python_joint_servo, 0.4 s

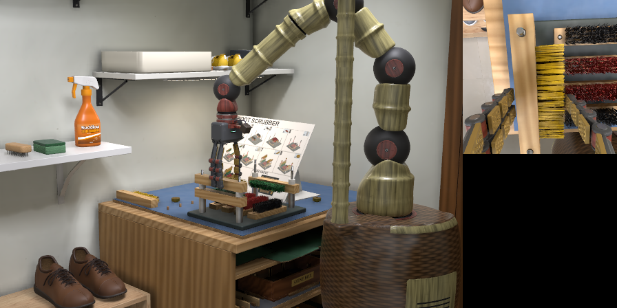R joints -52 -3 32 103 0 49 29, 319 375 146, -1 -1 -100, 39 -92 0, 73. Torso joints 198. Base. Camera -1406 1107 541, 91 -39 -17, -40 -92 1
arm.servo_j([-0.914, -0.048, 0.550, 1.793, 0.000, 0.852, 0.511])
arm.gripper.move(0.073)
torso.move(0.198)
base.move(0.000, 0.000, 0.000)

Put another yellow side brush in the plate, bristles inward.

arm.servo_j([-0.909, -0.038, 0.507, 1.744, -0.011, 0.934, 0.417])
